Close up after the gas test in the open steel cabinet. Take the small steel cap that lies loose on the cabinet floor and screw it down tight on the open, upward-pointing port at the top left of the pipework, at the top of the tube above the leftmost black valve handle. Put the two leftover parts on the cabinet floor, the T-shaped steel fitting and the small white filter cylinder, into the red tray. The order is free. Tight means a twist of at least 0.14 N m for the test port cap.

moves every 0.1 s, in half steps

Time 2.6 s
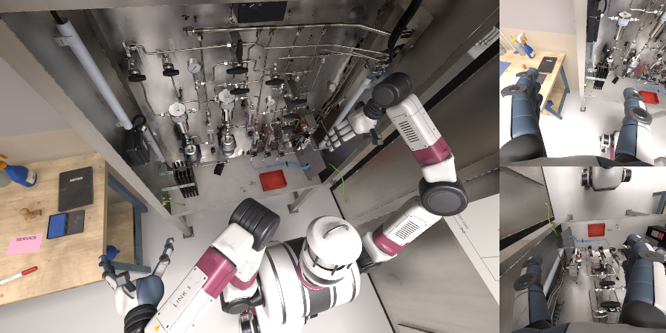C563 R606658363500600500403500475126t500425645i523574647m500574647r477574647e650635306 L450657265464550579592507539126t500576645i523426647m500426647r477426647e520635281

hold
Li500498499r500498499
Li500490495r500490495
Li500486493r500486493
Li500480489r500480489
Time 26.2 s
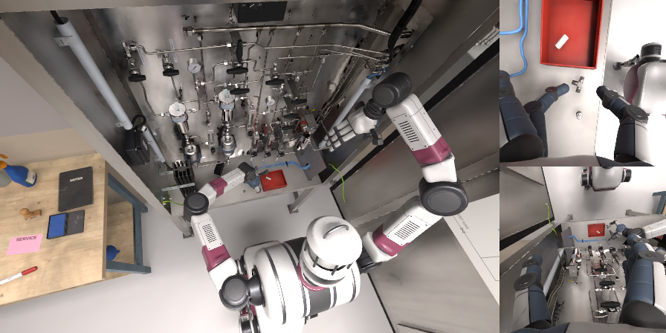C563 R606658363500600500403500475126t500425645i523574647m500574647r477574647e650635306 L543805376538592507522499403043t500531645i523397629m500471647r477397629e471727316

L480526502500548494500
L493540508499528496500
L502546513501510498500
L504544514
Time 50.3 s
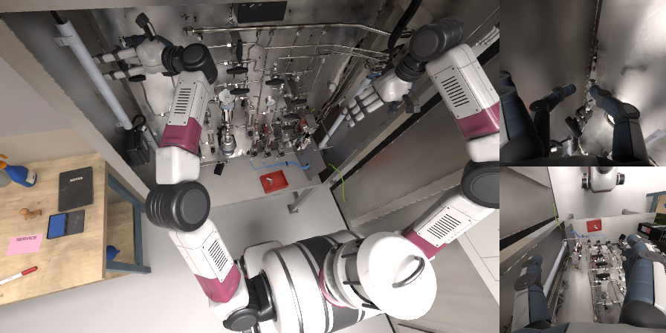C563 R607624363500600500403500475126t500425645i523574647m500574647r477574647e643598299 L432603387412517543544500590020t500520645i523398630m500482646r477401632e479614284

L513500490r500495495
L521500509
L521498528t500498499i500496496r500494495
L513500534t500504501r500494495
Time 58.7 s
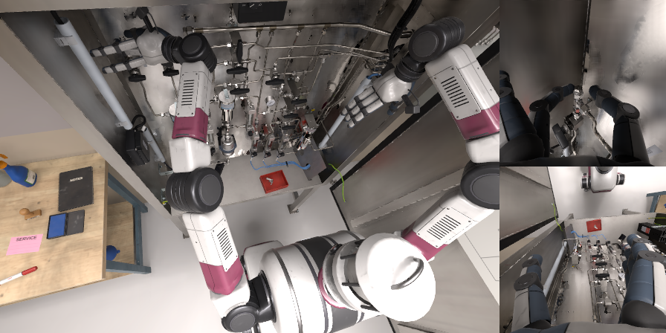C563 R606624363500600500403500475126t500425645i523574647m500574647r477574647e643598299 L430604394410518539540500592021t500519645i523397629m500481647r477397629e486621296

L505500481500486500500
L503500493500488500500m500502499
Lm500499500
hold
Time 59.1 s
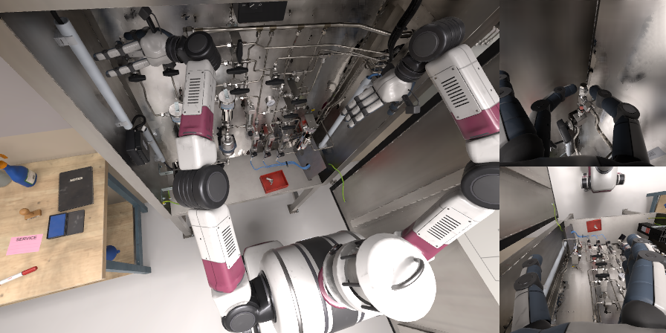C563 R606624363500600500403500475126t500425645i523574647m500574647r477574647e643598299 L431604392407518533534500594019t500519645i523397629m500483647r477397629e489622298

hold
L500500497m500499500
hold
hold
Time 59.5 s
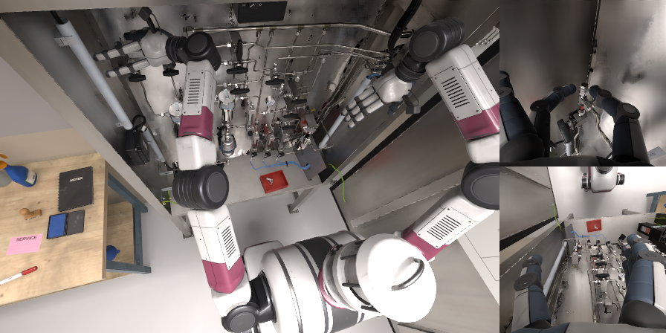C563 R606624363500600500403500475126t500425645i523574647m500574647r477574647e643598299 L431604392407518533534500594020t500519645i523397629m500482647r477397629e488622298

L499500502500492500500
L501500498500484500500
hold
hold
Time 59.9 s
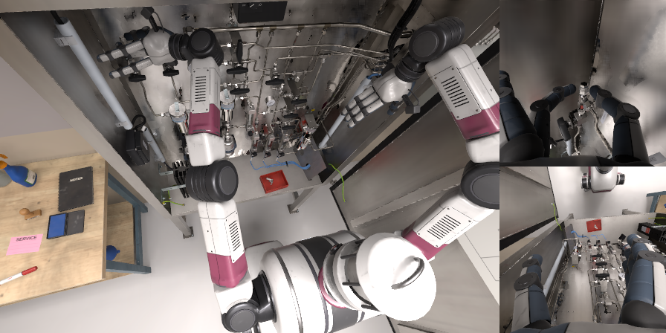C563 R606624363500600500403500475126t500425645i523574647m500574647r477574647e643598299 L431604392405518527527500596020t500520645i523397629m500482647r477397629e494627304

hold
hold
hold
hold
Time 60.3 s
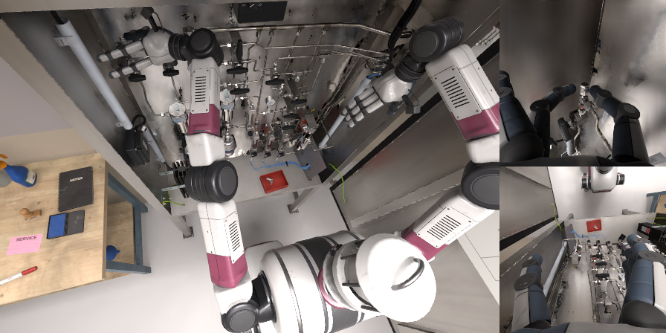C563 R606624363500600500403500475126t500425645i523574647m500574647r477574647e643598299 L431604392405518527527500596021t500520645i523397629m500482647r477397629e494627304

hold
L501498498
hold
hold
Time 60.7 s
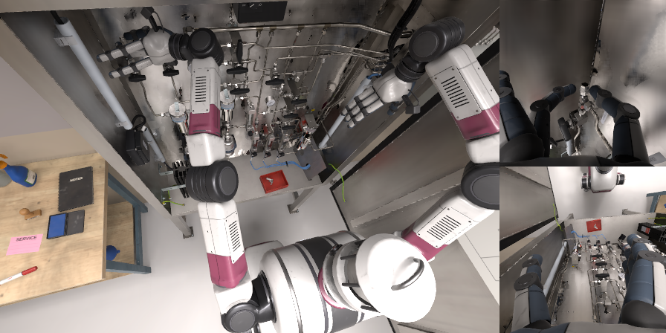C563 R606624363500600500403500475126t500425645i523574647m500574647r477574647e643598299 L431604391405518527527500596021t500520645i523397629m500482647r477397629e494627304

hold
hold
L498500499
L497502500
hold
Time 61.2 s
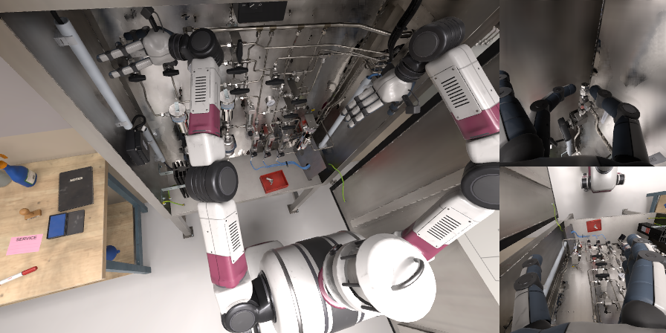C563 R606624363500600500403500475126t500425645i523574647m500574647r477574647e643598299 L431604391405518527527500596021t500520645i523397629m500482647r477397629e494627304

hold
hold
Lt500494500m500505500
hold
Lt500499500m500505500
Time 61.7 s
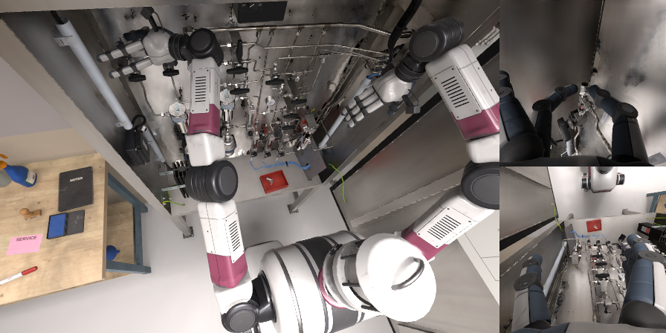C563 R606624363500600500403500475126t500425645i523574647m500574647r477574647e643598299 L431604392405518527527500596015t500518646i523397629m500486647r477397629e494627304

Lm500506500
Lt500501499m500505500
Lm500506500
Lt500491497i500501501m500509496r500501501
L500500500t500478491i500505504m500526485r500505504
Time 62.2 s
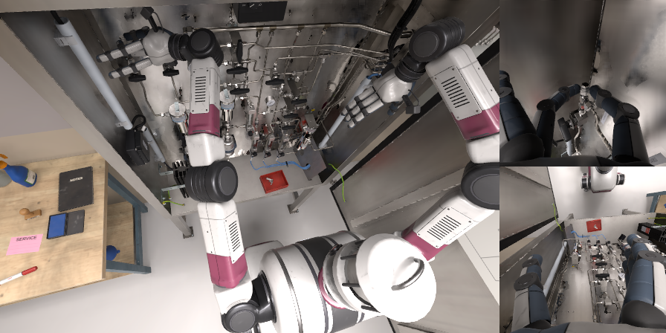C563 R606624363500600500403500475126t500425645i523574647m500574647r477574647e643598299 L431604391405518527527500596012t500519645i523397629m500490647r477397629e494627304

Lt500468483i500506505m500540470r500506505
Lt500466480i500506505m500543465r500506505
Li500506505m500543466r500506505
Lt500468481i500506505r500506505
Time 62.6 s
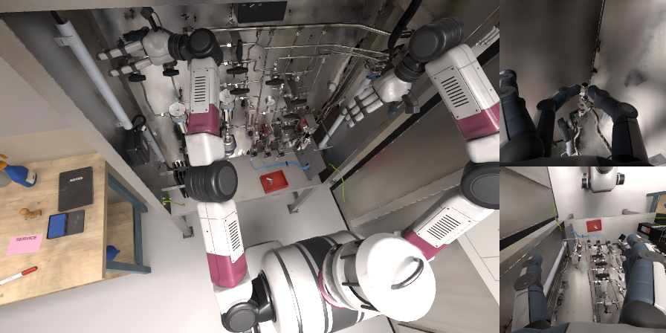C563 R606624363500600500403500475126t500425645i523574647m500574647r477574647e643598299 L431604392405518527527500596007t500516644i523404634m500491646r477404634e494627304

Lt500468482i500507505r500507505
Li500507504r500507504
Li500507504r500507504
hold
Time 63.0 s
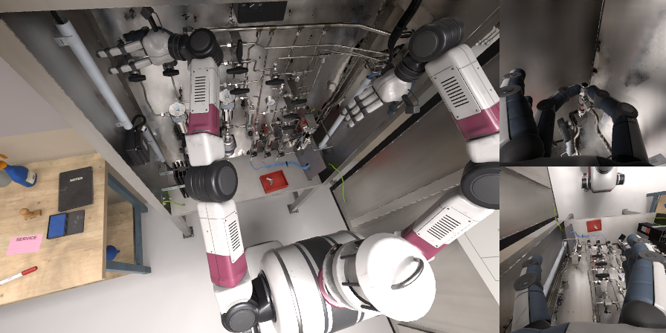C563 R606624363500600500403500475126t500425645i523574647m500574647r477574647e643598299 L431604392405518527527500596007t500516644i523412640m500491646r477412640e494627304

Li500513506r500513506
Li500511505r500511505
Li500520508r500520508
Li500518506r500518506
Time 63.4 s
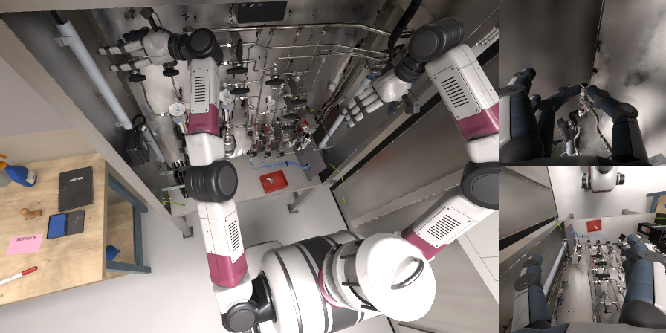C563 R606624363500600500403500475126t500425645i523574647m500574647r477574647e643598299 L431604392405518527527500596007t500516644i523425646m500491646r477425646e494627304

Li500516504r500515504
Li500511502r500511502
Li500508501r500508501
Li500508500r500508500
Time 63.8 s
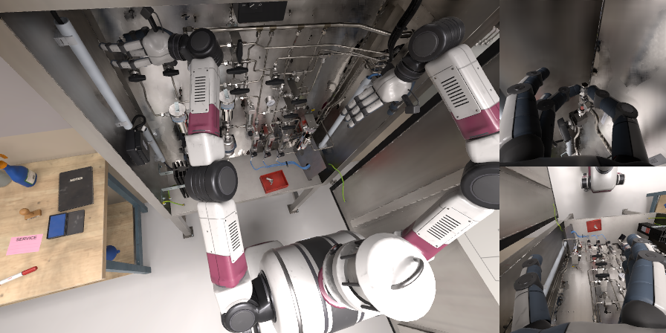C563 R606624363500600500403500475126t500425645i523574647m500574647r477574647e643598299 L431604392405518527527500596007t500516644i523442650m500491646r477442650e494627304

hold
hold
L503496497500512500500
L504496495500524500500
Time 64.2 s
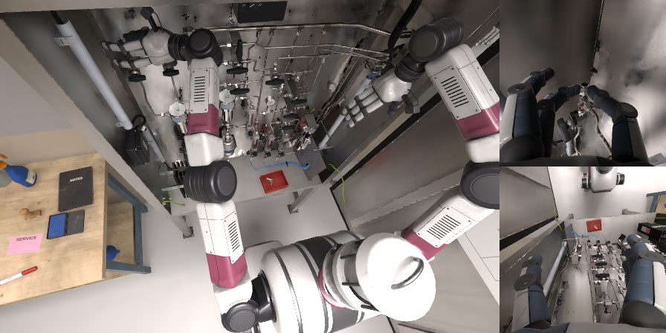C563 R606624363500600500403500475126t500425645i523574647m500574647r477574647e643598299 L431604392406517529529500596007t500515644i523448650m500490646r477448650e491624301

L502498491500532500500
L502498494500532500500
L502496494500532500500
L502498494500534500500
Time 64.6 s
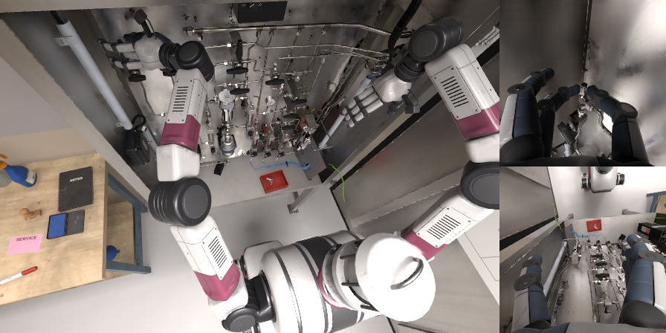C563 R606624363500600500403500475126t500425645i523574647m500574647r477574647e643598299 L430604391415517549550500587007t500515644i523448650m500490646r477448650e478616286

L501498493500534500500
L502498494500532500500
L502498494500532500500
L502498494500534500500
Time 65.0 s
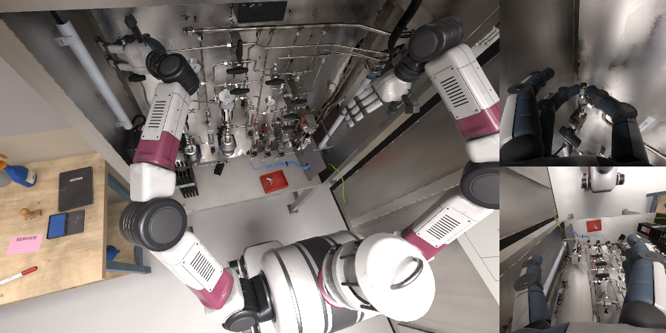C563 R606624363500600500403500475126t500425645i523574647m500574647r477574647e643598299 L430604391428517568569500573007t500515644i523448650m500490647r477448650e467615275

L501498493500534500500
L502498494500532500500
L502498494500532500500
L502498494500532500500
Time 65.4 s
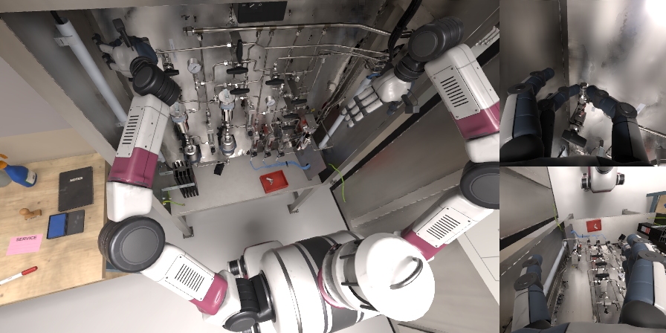C563 R606624363500600500403500475126t500425645i523574647m500574647r477574647e643598299 L430604391443517581582500557007t500514644i523448650m500490647r477448650e458618267

L501498493500534500500
L501498493500532500500
L502496494500520500500
hold
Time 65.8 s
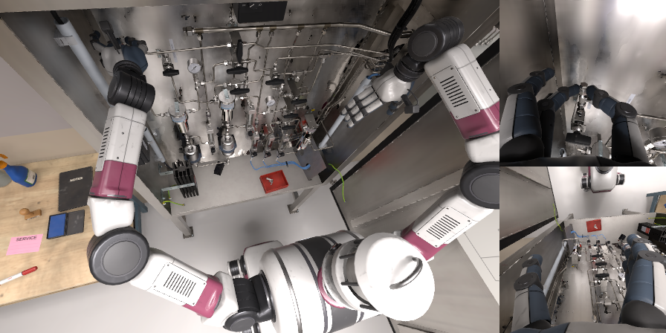C563 R606624363500600500403500475126t500425645i523574647m500574647r477574647e643598299 L429604391463517591593500537007t500514644i523448650m500489647r477448650e452623263

hold
hold
hold
Lt500504499i500504498m500508495r500504499
Lt500517499m500492499
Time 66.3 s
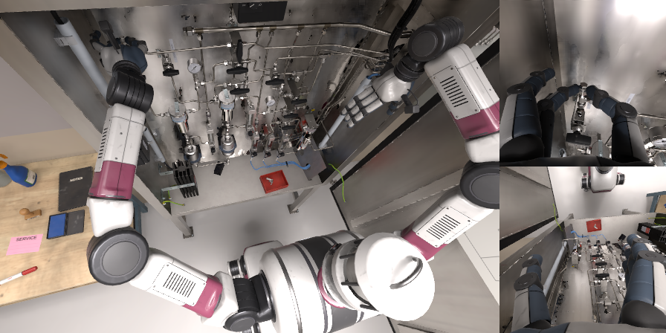C563 R606624363500600500403500475126t500425645i523574647m500574647r477574647e643598299 L429604390464517592593500537010t500515644i523451649m500488647r477450650e452623263

Lt500516498i500504498m500492499r500504498
Lt500517498i500506498m500492498r500505498
Lt500509500i500506498m500490499r500505498
Lt500504502i500505499m500487501r500506498
